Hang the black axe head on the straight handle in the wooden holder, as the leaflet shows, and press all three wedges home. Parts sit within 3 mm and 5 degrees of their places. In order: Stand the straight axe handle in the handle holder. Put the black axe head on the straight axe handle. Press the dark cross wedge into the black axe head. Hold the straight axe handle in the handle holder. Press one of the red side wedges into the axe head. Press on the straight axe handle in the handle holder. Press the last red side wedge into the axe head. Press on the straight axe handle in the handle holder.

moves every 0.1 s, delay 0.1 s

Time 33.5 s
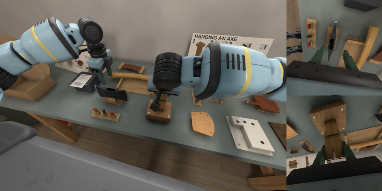C548 R522582331511587548402500522060e589530282 L455581351500600500523500597056e393538306 E515548

hold
R499493496 L500503499500500500497
R497481489 L501509498
R497469483 L501515496500499500496
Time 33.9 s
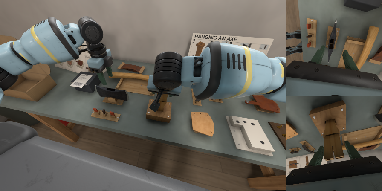C548 R521580329511587548402500522064e590528282 L455582351500600500523500597053e393539306 E515548

R499463478e504477494 L501520495499498500500
R510467476e513479490 L501521496499498500500
R526477477e527487484 L501520497
R541488478e539496478 L501519497500499500495
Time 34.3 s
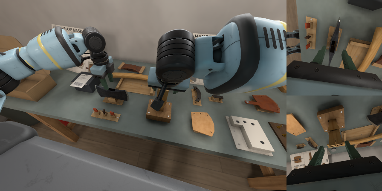C548 R524565320511587548402500521064e596520277 L455590349500600499521501598049e393542306 E515548

R548495480e545499472 L502517498
R551501480 L501518498
R550500481 L500515500
R550501481 L500515500500500500497
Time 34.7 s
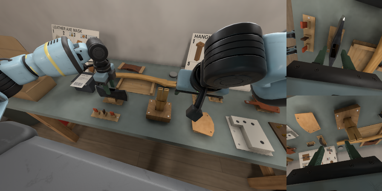C548 R545564311511587548402500521064e616522263 L456598348500600499520501598044e392545305 E515548

R551501481 L500515500
R549501482e535507453 L500514500
R546501483 L500512500
R536500487 L500508500
